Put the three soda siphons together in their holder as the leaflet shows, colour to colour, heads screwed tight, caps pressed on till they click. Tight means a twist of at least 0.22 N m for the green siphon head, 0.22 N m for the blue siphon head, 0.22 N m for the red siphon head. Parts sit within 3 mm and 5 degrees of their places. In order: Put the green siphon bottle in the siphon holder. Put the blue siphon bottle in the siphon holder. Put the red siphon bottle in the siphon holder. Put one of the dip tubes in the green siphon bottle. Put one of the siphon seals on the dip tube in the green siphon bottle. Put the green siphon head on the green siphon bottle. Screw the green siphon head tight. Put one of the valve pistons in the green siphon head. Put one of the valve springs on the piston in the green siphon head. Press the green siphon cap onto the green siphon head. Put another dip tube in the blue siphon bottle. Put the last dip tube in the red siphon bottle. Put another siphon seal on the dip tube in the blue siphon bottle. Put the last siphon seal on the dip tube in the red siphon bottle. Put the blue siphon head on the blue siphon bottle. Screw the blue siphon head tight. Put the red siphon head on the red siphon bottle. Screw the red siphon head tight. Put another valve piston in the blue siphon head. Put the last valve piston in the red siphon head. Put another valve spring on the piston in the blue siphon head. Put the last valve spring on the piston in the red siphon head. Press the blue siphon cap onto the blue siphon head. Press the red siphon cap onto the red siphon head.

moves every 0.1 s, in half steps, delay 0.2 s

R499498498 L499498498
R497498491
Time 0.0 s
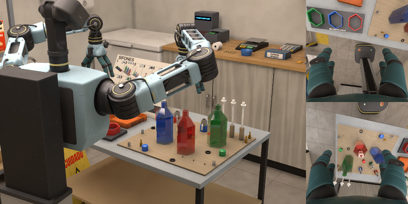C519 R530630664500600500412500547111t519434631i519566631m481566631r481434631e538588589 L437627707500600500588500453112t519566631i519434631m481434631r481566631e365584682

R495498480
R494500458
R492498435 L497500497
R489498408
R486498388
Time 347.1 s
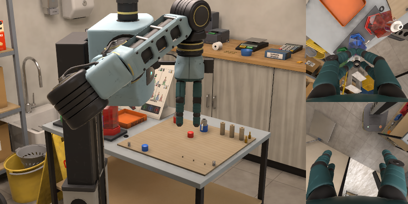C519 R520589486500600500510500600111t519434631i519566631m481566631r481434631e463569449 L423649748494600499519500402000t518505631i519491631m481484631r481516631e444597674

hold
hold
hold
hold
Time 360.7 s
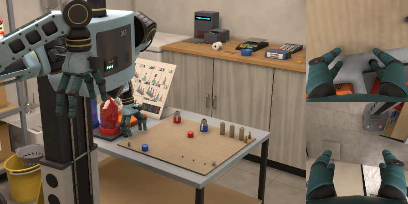C519 R456589500500600500548500588111t519434631i519566631m481566631r481434631e389569489 L476704728522596483426504432072t518544631i519455631m481456631r481545631e457627666

L524502532
L525500534
L523500534501498502500
L521500537501496502500r500498500
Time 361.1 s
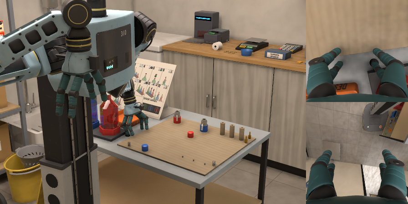C519 R456589501500600500548500588111t519434631i519566631m481566631r481434631e389569489 L479704732522596482426504432072t518544631i519455631m481456631r481545631e460627670

L521500541503494501500
L519500542503492501500
L516500541503492503500
L511500538503492503500r500499501
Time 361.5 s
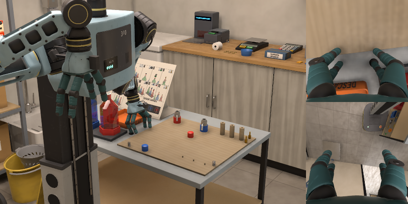C519 R456589501500600500548500588111t519434631i519566631m481566631r481434631e389569489 L482704737521596483428504431072t518544631i519455631m481456631r481544631e462626675

L507500538506492504500
L502500535506492504500
L501502534506494504500
L500502530504494505500
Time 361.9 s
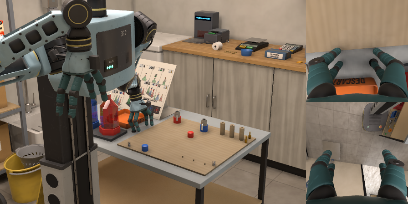C519 R456589501500600500548500588111t519434631i519566631m481566631r481434631e389569489 L484704744520597486431504427072t518544631i519455631m481456631r481544631e466624682

L500500525
L500498517r500499500
L501490508503498501500
L501484502
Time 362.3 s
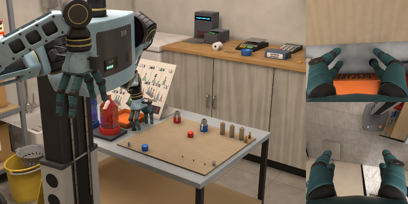C519 R456589501500600500548500588111t519434631i519566631m481566631r481434631e389569489 L484704749519598489434504425072t518544631i519455631m481456631r481544632e468622685

L499480498
L500482500r500500499
L500486500
Lr500501500
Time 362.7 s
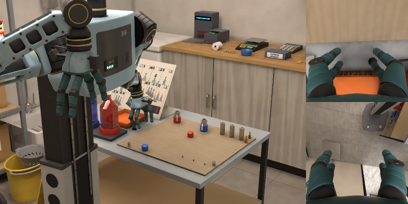C519 R456589501500600500548500588111t519434631i519566631m481566631r481434631e390569489 L484702750518598490434504425072t518544631i519455631m481456631r481543632e467623684

hold
hold
L499500498t500494500i500506500m500506500r500494500
L499500496501498502500t500488500i500512500m500512500r500488500
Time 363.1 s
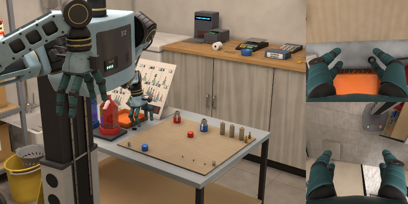C519 R456589501500600500548500588111t519434631i519566631m481566631r481434631e390569489 L484701750518598490434504425072t518544631i519455631m481456631r481544631e466623684

L497500492501496504500t500488500i500512500m500512500
L496502489502492506500t500488500i500512500m500512500r500488500e499514479
L493502487505490509500t500496500m500507500
L490504484506488511500t500491498i500514497m500514497r500486497
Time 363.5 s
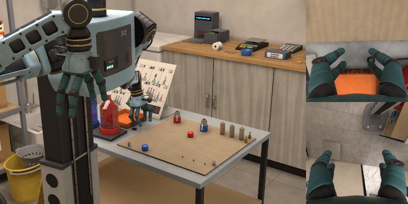C519 R456589501500600500548500588111t519434631i519566631m481566631r481434631e390569489 L483701749517598491435504424048t518531631i519467631m481468631r481533631e466623682

L490504484506488511500t500496500i500504500m500504500r500496500
L490502482504488511500t500491498i500513497m500513497r500487497
L490502484504488511500t500480494i500528489m500528489r500471489
L490504482504488511500t500495499i500508498m500508498r500492498
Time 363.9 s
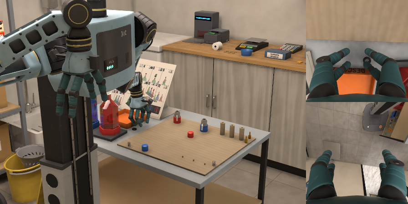C519 R456589501500600500548500588111t519434631i519566631m481566631r481434631e390569489 L481701747511599495441503420031t519524630i519477630m481477630r481523630e465626677

L488504485504488511500t500507502i500491503m500490503r500510503
L488504485504488511500
L488502485503490509500
L491502486503490509500r500505501
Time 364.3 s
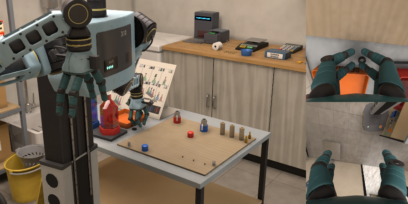C519 R456589501500600500548500588111t519434631i519566631m481566631r481434631e390569489 L479702744505600498446501416025t519522630i519481630m481481630r481519630e463627673

L494502489
L495502493501494504500
hold
L499502498501498502500
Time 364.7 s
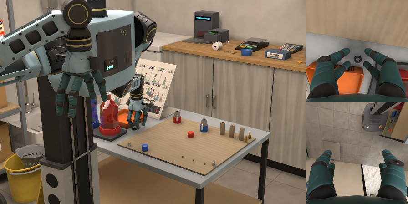C519 R456589501500600500548500588111t519434631i519566631m481566631r481434631e390569489 L478702742501600500450500413032t519524631i519476631m481476631r481524631e463628670

hold
hold
hold
hold
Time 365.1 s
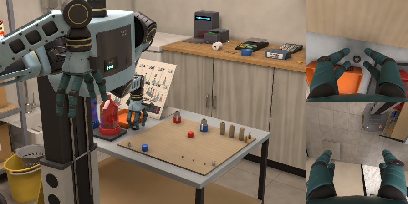C519 R456589501500600500548500588111t519434631i519566631m481566631r481434631e390569489 L478702742500600500451500413032t519524631i519476631m481476631r481524631e463628670

hold
L501504502
L503510501
L503516501
L502518499
L502516499
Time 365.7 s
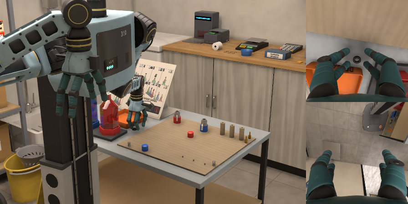C519 R456589501500600500548500588111t519434631i519566631m481566631r481434631e390569489 L478704742500600500451500413032t519525631i519476631m481476631r481524631e463628670

L502510499
L500506500
hold
L500502500
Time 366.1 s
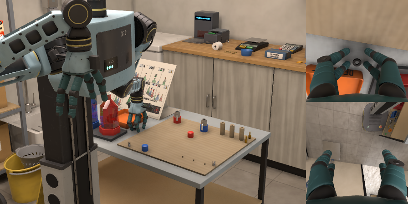C519 R456589501500600500548500588111t519434631i519566631m481566631r481434631e390569489 L478706742500600500451500413032t519525631i519476631m481476631r481524631e464629671

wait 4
Lt500496500i500505500m500505500r500495500
hold
L500502500t500496500i500505500
Lt500496500i500505500m500505500r500495500
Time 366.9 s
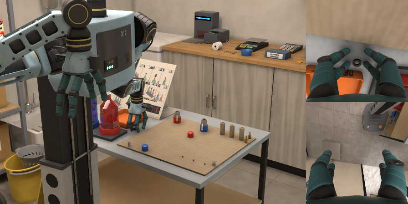C519 R456589501500600500548500588111t519434631i519566631m481566631r481434631e390569489 L478706742500600500451500413031t519524631i519477631m481476631r481524631e464629671

Lt500496500i500505500m500505500r500495500
Lt500496500i500505500
Lt500496500i500505500m500502500r500495500
Lt500496500i500505500m500499500r500501500
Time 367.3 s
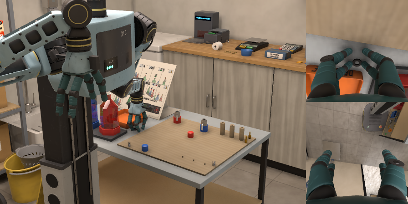C519 R456589501500600500548500588111t519434631i519566631m481566631r481434631e390569489 L478706742500600500451500413018t519518631i519483631m481482631r481518631e464628671

Lt500496500i500505500r500501500
Lt500496500i500505500r500501500
Lt500496500i500505500
Lt500496500i500505500
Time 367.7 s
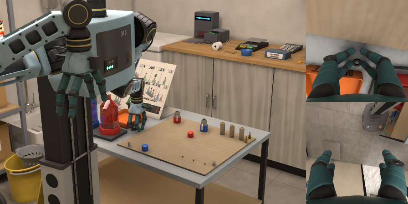C519 R456589501500600500548500588111t519434631i519566631m481566631r481434631e390569489 L478706742500600500451500413008t518513631i519489631m481482631r481517631e464629671

Lt500496500i500505500
Lt500496500
Lt500496500
Lt500499499i500504498m500504499r500496499
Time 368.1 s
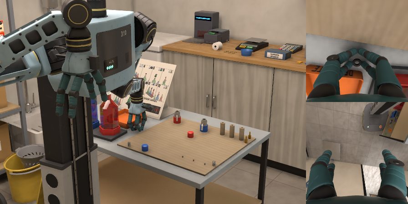C519 R456589501500600500548500588111t519434631i519566631m481566631r481434631e390569489 L478706742500600500451500413000t518508631i519494631m481482631r481518631e464629671

Lt500497498i500507497m500508498r500492498
Lt500496497i500509496m500509497r500491497
Lt500495498r500492497
hold
hold
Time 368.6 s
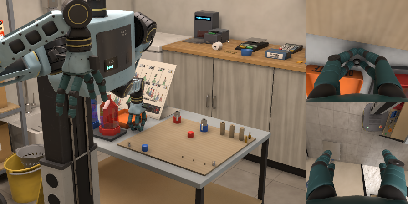C519 R456589501500600500548500588111t519434631i519566631m481566631r481434631e390569489 L478706742500600500451500413000t518508630i519496631m481486630r481513630e464629671

hold
hold
hold
Lt500498499i500504498m500500501r500501501
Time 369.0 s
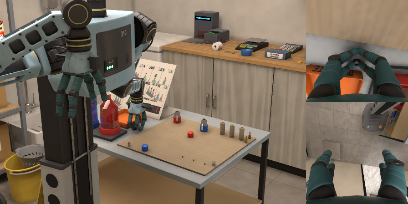C519 R456589501500600500548500588111t519434631i519566631m481566631r481434631e390569489 L478706742500600500451500413000t518507631i519496631m481488629r481511629e464629671

hold
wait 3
Lt500498499i500504498
hold
hold
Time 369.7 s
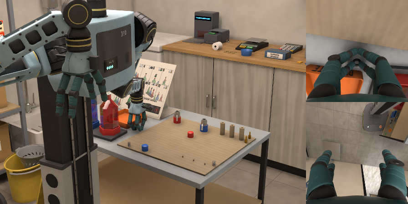C519 R456589501500600500548500588111t519434631i519566631m481566631r481434631e390569489 L478706742500600500451500413000t518508631i519495631m481488630r481511629e464629671

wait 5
Lt500498499i500503498
hold
hold
L500502500
L500498500
L499490498498496501500
L498478494498490501500
L494470489500480500500
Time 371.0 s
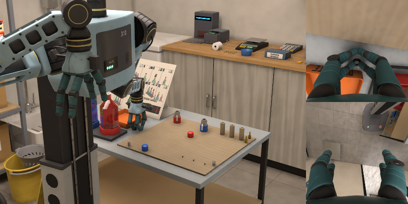C519 R456589501500600500548500588111t519434631i519566631m481566631r481434631e390569489 L478705742500600500451500413000t518508630i519495630m481488630r481512630e463629670

L491472486501470502500
L485480482501462504500t500499501i500500501m500502501r500499501
L483488483501458504500t500498501r500498501
L481494481499454504500m500503501r500498501
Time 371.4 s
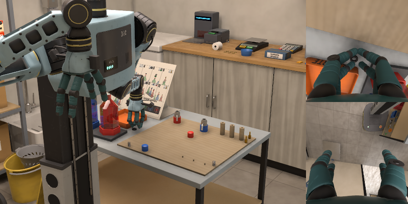C519 R456589501500600500548500588111t519434631i519566631m481566631r481434631e390569489 L477701740500600500462500408000t518508630i519495630m481488630r481512630e462629668

L483496483499452504500t500497500m500504501r500497501
L481498481500452506500m500504500r500496500
L481500483500458506500m500505500r500496500
Lt500499499i500502499m500502500
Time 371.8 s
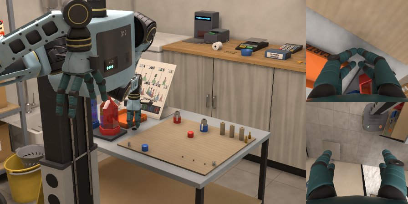C519 R456589501500600500548500588111t519434631i519566631m481566631r481434631e390569489 L473700737497600500487500401000t518507632i519493632m481491631r481509631e462630664

L494500496501486502500t500495498i500507497m500505498r500496498
Li500508497r500496498
Lt500495498r500496498
Lt500496498i500507497
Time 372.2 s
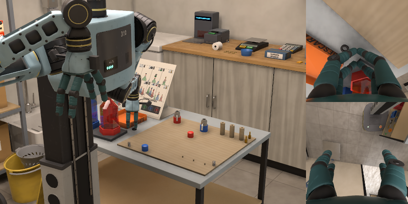C519 R456589501500600500548500588111t519434631i519566631m481566631r481434631e390569489 L471700736495600500503500400000t518506631i519493632m481494631r481507631e463631662

hold
L503500501500504500500i500506497
L506498504500510500500
L510498509499520498500t500497498
L511496513499528498500
L514494516499536496500
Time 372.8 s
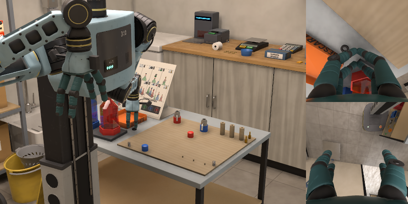C519 R456589501500600500548500588111t519434631i519566631m481566631r481434631e390569489 L472700736495600500501500400000t518506631i519494632m481494631r481507631e463631662

L517494519501540496500i500505498
L520494521501544496500t500497499
L517494519499544496500
L515494518499540496500
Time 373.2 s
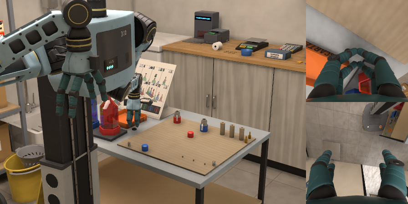C519 R456589501500600500548500588111t519434631i519566631m481566631r481434631e390569489 L474699739497600501480500402000t518506631i519494631m481494631r481507631e462630665

L514494516499536496500
L511494513499526496500
L507496508499520498500
Li500504497
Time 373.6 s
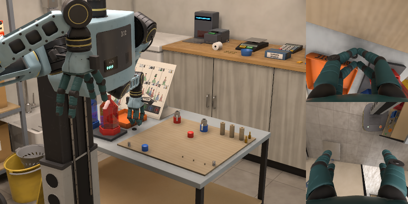C519 R456589501500600500548500588111t519434631i519566631m481566631r481434631e390569489 L476698741499600500460500408000t518506631i519494631m481494631r481507631e461628668

Lt500498498
Li500504498
Lt500498499i500504498r500497498
hold
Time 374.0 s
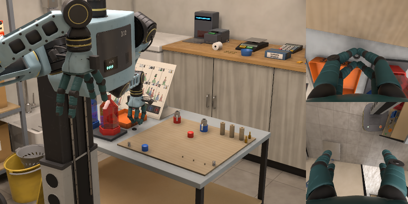C519 R456589501500600500548500588111t519434631i519566631m481566631r481434631e390569489 L477698742500600500452500412000t518507630i519494631m481494631r481507631e460628669

hold
Lt500502501i500499500m500499500r500501500
Lt500519505i500483505m500483505r500516505
Lt500535507i500466506m500470506r500536506
Lt500552501i500448502m500449502r500546504
Lt500542496i500454497m500454497r500538499
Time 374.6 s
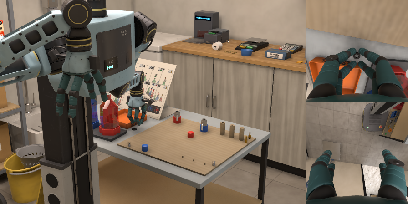C519 R456589501500600500548500588111t519434631i519566631m481566631r481434631e390569489 L477698742500600500452500412027t518524636i519480635m481482635r481520635e460628669

Lt500527494i500467494m500466494r500531494
Lt500511496i500484495
hold
Lt500500499i500499499m500498499r500503498
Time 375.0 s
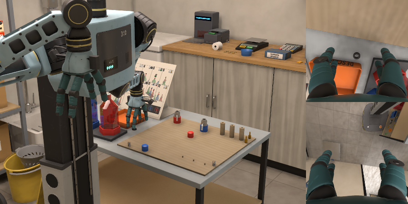C519 R456589501500600500548500588111t519434631i519566631m481566631r481434631e390569489 L477698742500600500452500412112t518566632i519435632m481437632r481562633e460628669

Lt500488500i500512500m500511500r500489500
Li500512500r500488500
Lt500489500i500511500m500511500r500489500
Lt500490499i500510499m500509499r500490499
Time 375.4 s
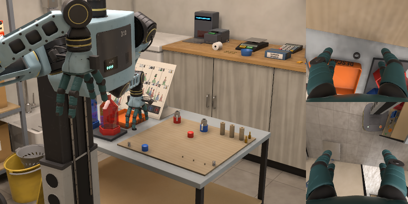C519 R456589501500600500548500588111t519434631i519566631m481566631r481434631e390569489 L477698742500600500452500412100t518558632i519442632m481442632r481558632e460628669

Lt500490499i500510499m500510499r500490499
Lt500490496i500510497m500510497r500489495
Lt500488487i500511489m500511489r500488487
Lt500483482i500515484m500515484r500483482
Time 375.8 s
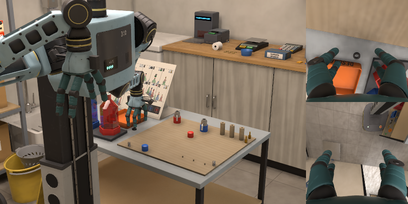C519 R456589501500600500548500588111t519434631i519566631m481566631r481434631e390569489 L477698742500600500452500412076t518545630i519454631m481454631r481546630e460628669

Lt500486485i500515484m500515484r500486485
Lt500490489i500512487m500512487r500489488
Lt500496496i500509491m500509491r500492493
Lt500498497i500503496m500503496r500498497
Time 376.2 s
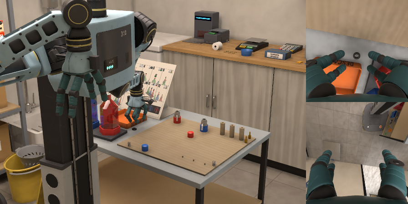C519 R456589501500600500548500588111t519434631i519566631m481566631r481434631e390569489 L477698742500600500452500412041t519528612i519471614m481471614r481528613e460628669

Lt500497499i500503498m500502498r500497499
Li500503499m500503499r500497499
Lt500492496i500512494m500512494r500488494
Lt500496498i500505497m500506497r500495497
L503502501t500501500i500499500m500499500r500502500
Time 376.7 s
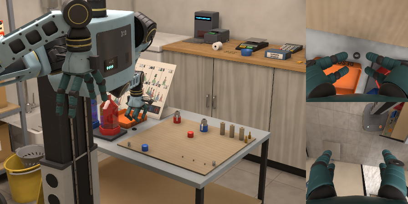C519 R456589501500600500548500588111t519434631i519566631m481566631r481434631e390569489 L477698742500600500452500412031t519523609i519476610m481476610r481523609e460628669

Lt500504502
L502504499r500505502
L500506500i500498501
L500506500
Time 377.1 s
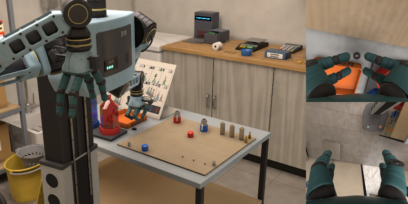C519 R456589501500600500548500588111t519434631i519566631m481566631r481434631e390569489 L477698742500600500452500412027t519522608i519479608m481479608r481521608e461628669

L500506500
hold
L500506500
L500506500
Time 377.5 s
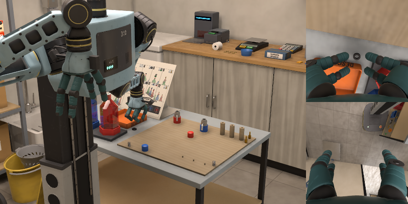C519 R456589501500600500548500588111t519434631i519566631m481566631r481434631e390569489 L477699742500600500452500412030t519523609i519477609m481477609r481523609e461628670

L503506501
L502506499
L502506499
L500506500
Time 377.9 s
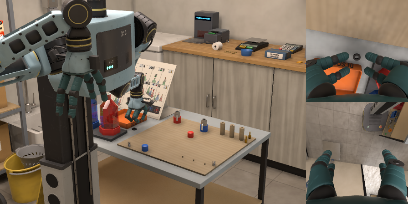C519 R456589501500600500548500588111t519434631i519566631m481566631r481434631e390569489 L477700742500600500452500412030t519523609i519477609m481477609r481523609e461628670

hold
L500504500
L500506500
hold
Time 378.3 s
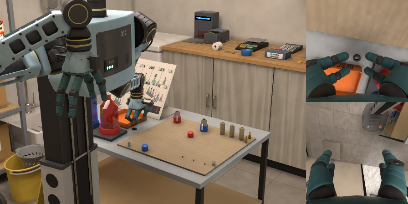C519 R456589501500600500548500588111t519434631i519566631m481566631r481434631e390569489 L477701742500600500452500412030t519523609i519477609m481477609r481523609e461628670

L501506502
L502506499
L502506499
L502506499
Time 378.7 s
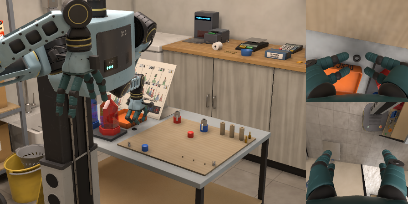C519 R456589501500600500548500588111t519434631i519566631m481566631r481434631e390569489 L477702742500600500452500412030t519523609i519477609m481477609r481523609e462628670

L500506500
hold
L500504500
hold
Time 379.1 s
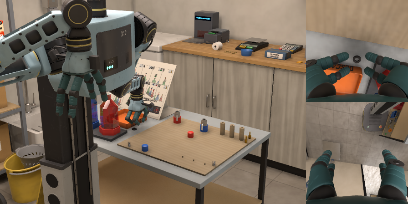C519 R456589501500600500548500588111t519434631i519566631m481566631r481434631e390569489 L478703742500600500452500412030t519523609i519477609m481477609r481523609e462628670

hold
L503502501
hold
hold
L500500500
